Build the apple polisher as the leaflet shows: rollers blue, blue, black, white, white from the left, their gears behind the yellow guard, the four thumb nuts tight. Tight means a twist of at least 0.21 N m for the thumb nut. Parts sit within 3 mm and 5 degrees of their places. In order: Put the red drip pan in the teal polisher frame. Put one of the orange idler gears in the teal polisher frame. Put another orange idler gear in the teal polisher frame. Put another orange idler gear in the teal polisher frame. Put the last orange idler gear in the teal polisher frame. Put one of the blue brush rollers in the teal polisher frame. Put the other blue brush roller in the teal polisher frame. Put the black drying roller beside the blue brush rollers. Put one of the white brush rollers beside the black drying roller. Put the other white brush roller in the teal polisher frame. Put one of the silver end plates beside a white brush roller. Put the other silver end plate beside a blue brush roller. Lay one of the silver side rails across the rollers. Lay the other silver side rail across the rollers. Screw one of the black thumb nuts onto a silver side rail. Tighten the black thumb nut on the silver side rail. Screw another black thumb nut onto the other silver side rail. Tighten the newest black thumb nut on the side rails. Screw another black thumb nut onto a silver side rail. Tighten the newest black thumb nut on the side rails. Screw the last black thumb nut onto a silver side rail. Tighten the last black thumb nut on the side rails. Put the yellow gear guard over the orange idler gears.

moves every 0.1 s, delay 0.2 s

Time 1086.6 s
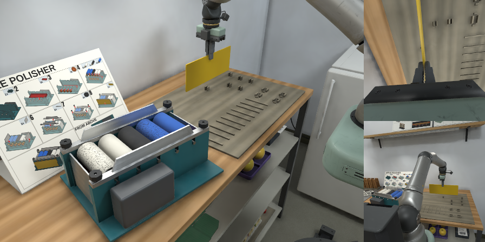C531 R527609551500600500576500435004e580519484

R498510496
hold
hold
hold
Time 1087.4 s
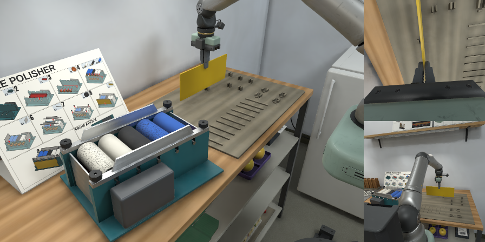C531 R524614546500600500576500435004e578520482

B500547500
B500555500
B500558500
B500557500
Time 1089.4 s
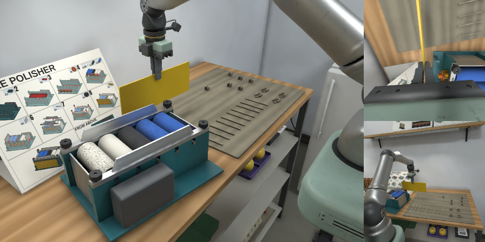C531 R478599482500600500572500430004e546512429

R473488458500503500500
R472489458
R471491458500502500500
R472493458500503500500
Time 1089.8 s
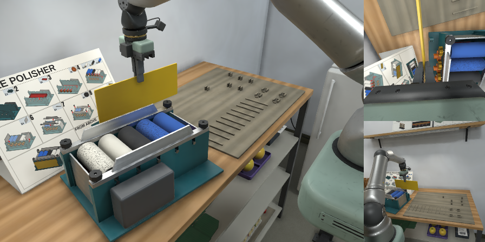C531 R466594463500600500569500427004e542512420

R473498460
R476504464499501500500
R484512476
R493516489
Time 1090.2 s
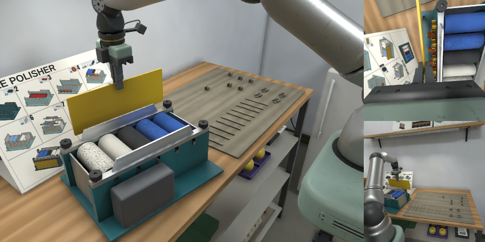C531 R454593446501600500566500425004e536517413

R498511497
hold
hold
hold
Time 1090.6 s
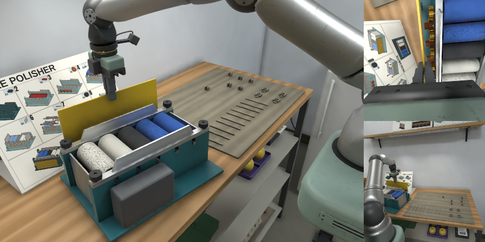C531 R452597443500600500566499425004e535520412

R500500500
hold
R501500500
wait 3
R499507500501501500500
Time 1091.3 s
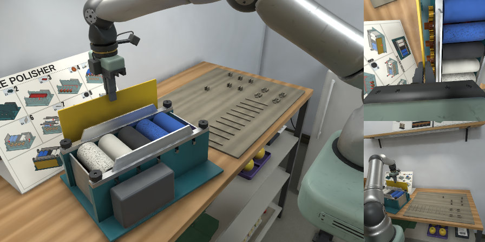C531 R452598443500600500566500425004e535519412

R499514499
R499514499500500500500
R499510500
R500508500
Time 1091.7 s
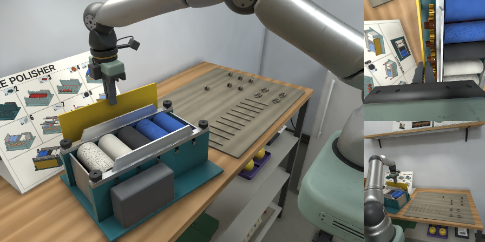C531 R452602443500600500566500425004e534521411

R500508500
R500511500
R500517500
R500521500
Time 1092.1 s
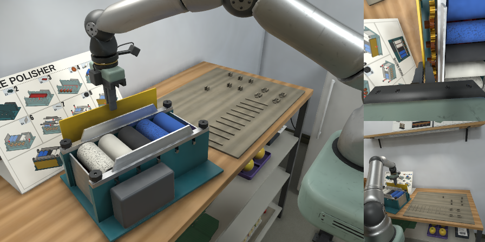C531 R452607443500600500566500425004e533522411

R500523500
R501519500
R500513500
R500510500
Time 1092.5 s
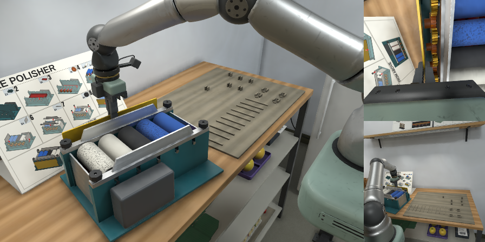C531 R452616443500600500566500425004e531526412

R500509500
R500505500
hold
hold
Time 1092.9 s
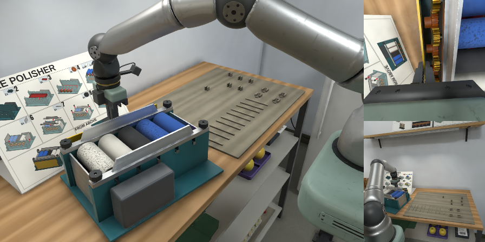C531 R452620443500600500566500425004e530528412

R500501500500500500514
R500501500500500500510
hold
hold
hold
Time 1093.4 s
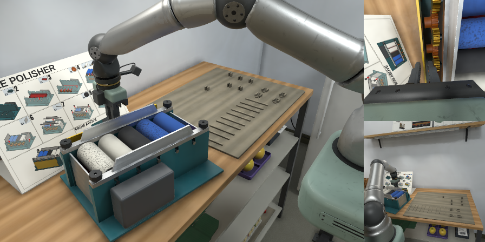C531 R452620443500600500566500425014e530528412

hold
R500498500
R500488500
R501476500500500500540
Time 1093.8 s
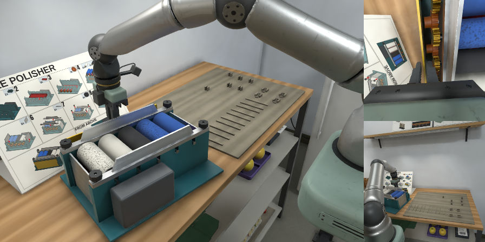C531 R452620443500600500566500425014e530528412

R503466498500500500540
R506461496500500500532
R510459492
R515461488
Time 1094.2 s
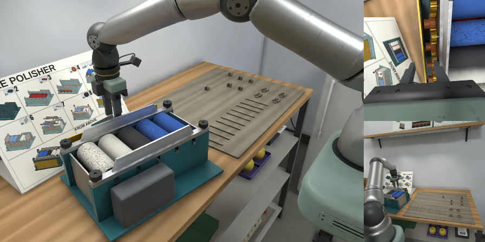C531 R453608442500600500566500425060e534520411

R513468489
R509478492
R505488496
hold
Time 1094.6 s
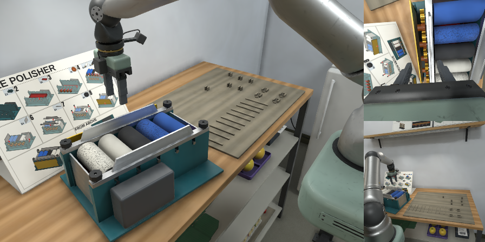C531 R458593438500600500566500425060e541510407

hold
hold
hold
hold
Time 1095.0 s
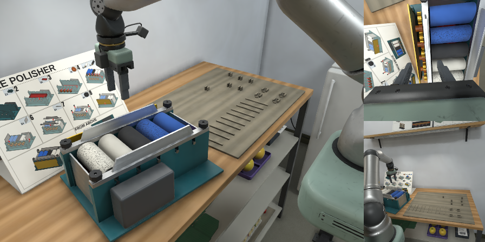C531 R459591437500600500566500425060e541510407

hold
hold
hold
hold
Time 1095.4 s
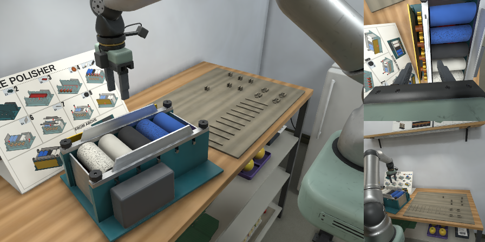C531 R459591437500600500566500425060e541510407

hold
hold
hold
hold
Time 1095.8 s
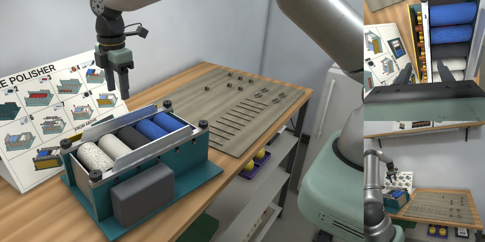C531 R459591437500600500566500425060e541510407

done
